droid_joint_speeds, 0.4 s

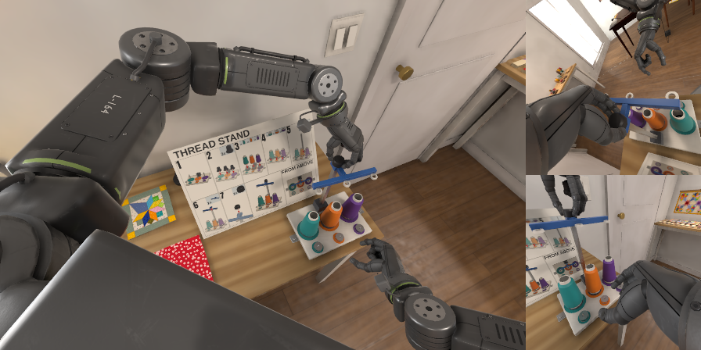R joints 62 58 -124 130 153 56 -24, 365 -118 158, 18 62 -76, 96 -27 0, 24, tips 12 13 104, 12 64 105, 5 36 63, -8 34 55, -18 33 50. L joints 88 23 -105 79 120 -49 -53, 526 -3 267, 0 3 -100, 8 100 3, 23, tips 13 -22 104, 20 -57 105, 5 -58 105, -8 -34 48, -18 -34 44. Torso joints 882. Base. Head 23 56. Camera 119 28 740, 51 22 -83, 39 -92 0

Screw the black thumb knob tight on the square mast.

[-0.01, -0.01, 0.00, 0.00, -0.01, 0.01, 0.00, 0.70, 0.000, 0.000, 0.000, 0.000, 0.000, 0.000, 0.000, 0.000, 0.000, 0.000, 0.000, 0.000, 0.000, 0.000, 0.000, -0.04, -0.12, 0.05, -0.23, 0.08, -0.30, -0.39, 0.67, 0.000, 0.035, 0.009, 0.003, -0.021, 0.005, 0.000, -0.016, 0.004, 0.000, 0.000, 0.000, -0.001, 0.000, 0.000, 0.003, 0.000, 0.000, 0.000, 0.00, 0.00]
